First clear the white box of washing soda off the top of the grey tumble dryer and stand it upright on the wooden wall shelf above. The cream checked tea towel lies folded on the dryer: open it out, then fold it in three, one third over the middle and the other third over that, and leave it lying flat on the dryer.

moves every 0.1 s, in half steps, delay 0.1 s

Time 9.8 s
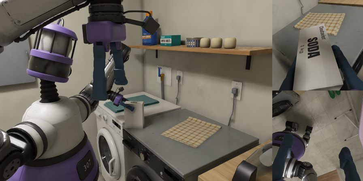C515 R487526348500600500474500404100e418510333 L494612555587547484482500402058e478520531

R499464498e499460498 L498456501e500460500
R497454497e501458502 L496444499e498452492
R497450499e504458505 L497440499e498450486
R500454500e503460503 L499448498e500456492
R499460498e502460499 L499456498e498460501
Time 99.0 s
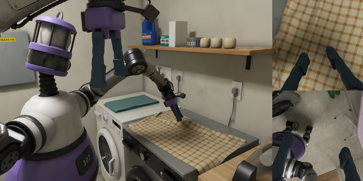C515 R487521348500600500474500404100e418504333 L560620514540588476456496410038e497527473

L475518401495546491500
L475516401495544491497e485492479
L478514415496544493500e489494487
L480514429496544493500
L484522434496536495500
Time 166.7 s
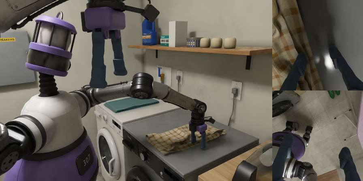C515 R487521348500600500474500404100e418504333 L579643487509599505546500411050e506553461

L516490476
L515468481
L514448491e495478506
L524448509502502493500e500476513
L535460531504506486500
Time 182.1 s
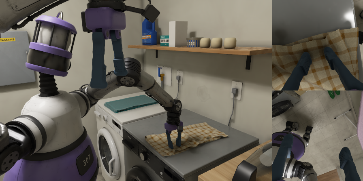C515 R487521348500600500474500404100e418504333 L547639482504599490411500455030e492536453

L526460523499490498509e502482520
L534478529498476494500
L539490530497460490516
L547494538496452489500
L556496545496450487510
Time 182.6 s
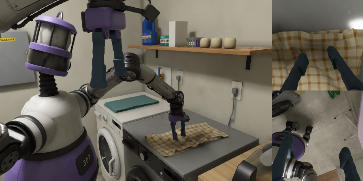C515 R487521348500600500474500404100e418504333 L555631489512599491424503436046e492531457

L559496549496450487500
L560494550496452487507
L560494550496452487500
L560494550496450487508
L560494550496450487500
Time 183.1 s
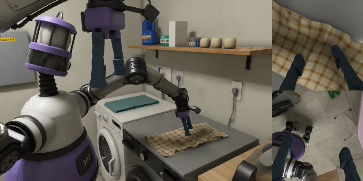C515 R487521348500600500474500404100e418504333 L572630503527596496463507407065e499536463

L559494549496450487507
L560494550498450486500
L559494549498452486507
L549496543496450487500
L541498537496450487505
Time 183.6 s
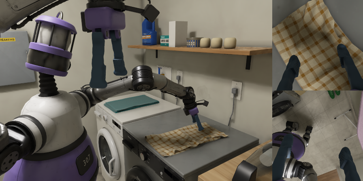C515 R487521348500600500474500404100e418504333 L588628517538592508511505401083e506546468

L540502534496456489500
L540512536497464490500
L532544530498478494500
L523578520
L514576510
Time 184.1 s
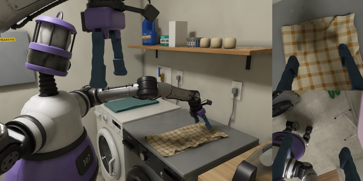C515 R487521348500600500474500404100e418504333 L598635525540590518542500409088e512558473

L505550503
L507522502
L515510508
L523510514
L524510516500500500500
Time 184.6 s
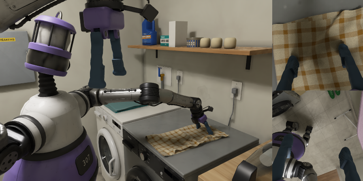C515 R487521348500600500474501404100e418504333 L602643527541589519542500409088e514567477

L522510516
L521510514
L516492510
L506468505
L503446503
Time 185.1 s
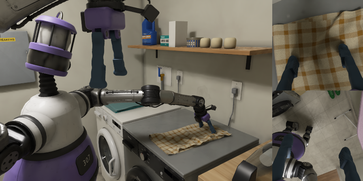C515 R487521348500600500474500404100e418504333 L607641531541589519542500409088e516570484

L499438498500500500504
L482436483500500500500
L461432464500500500508e475428441
L452426452
L449424451500500500504
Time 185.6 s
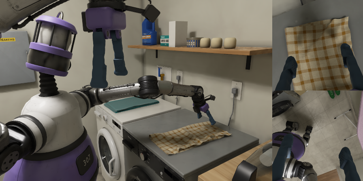C515 R487521348500600500474500404100e418504333 L601624525542589519542500409096e513558477

L450428453
L452430454
L467452468
L486482488
hold
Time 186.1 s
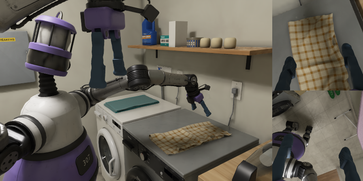C515 R487521348500600500474500404100e418504333 L590607515542589519542499409100e502543461

hold
hold
Le504518492
Le506542479
Le510554478
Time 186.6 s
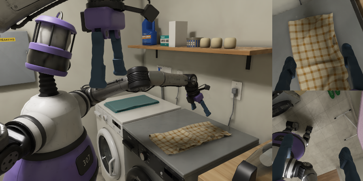C515 R487521348500600500474500404100e418504333 L590607515541589519542500409100e502548459

Le509556481
Le510562484
Le508566487
Le508562493
Le511564501
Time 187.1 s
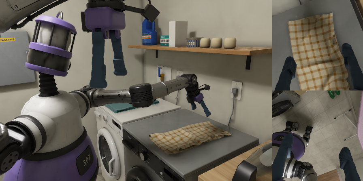C515 R487521348500600500474500404100e418504333 L590607515541589519542500409100e505564455

Le510562505
Re500502500 Le507560510
Le509564516
L501500502e508562520
Le507556523
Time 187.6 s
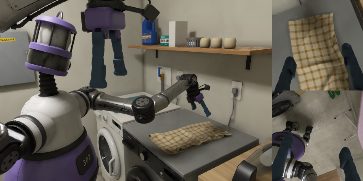C515 R487521348500600500474500404100e418504333 L590607515541589519542500409100e507582458

Le507558529
Le507558536
Le506554538
L491492499e501544529
L460466494504504492500e487532493
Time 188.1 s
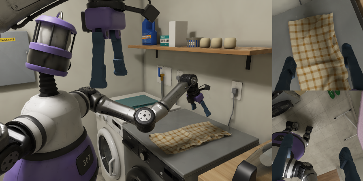C515 R487521348500600500474500404100e418504333 L590607515541589519542500409100e508595465

L434440489506506486500e476520463
L422430487505506484500e476510457
L423432488506506486500e480502462
L424434490506504486500e481500466
L424432490506504486500
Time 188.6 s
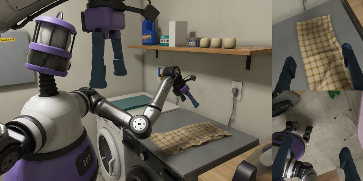C515 R487521348500600500474500404100e418504333 L571591512554581521537499407100e503600458

L422432491506506486500
L432442492505504488500
L463470495503502495500
L489492499
hold
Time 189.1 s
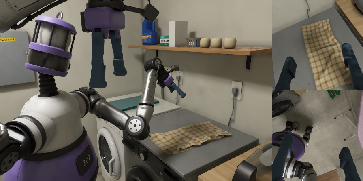C515 R487521348500600500474500404100e418504333 L556577509563574522533499406100e500598452

hold
hold
hold
hold
hold
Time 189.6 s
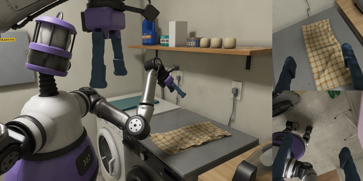C515 R487521348500600500474500404100e418504333 L556577509563575522533500406100e500598452

hold
hold
hold
hold
hold
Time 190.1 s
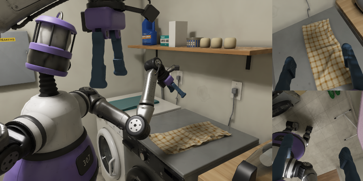C515 R487521348500600500474500404100e418504333 L556577509563575522533500406100e500598452

done
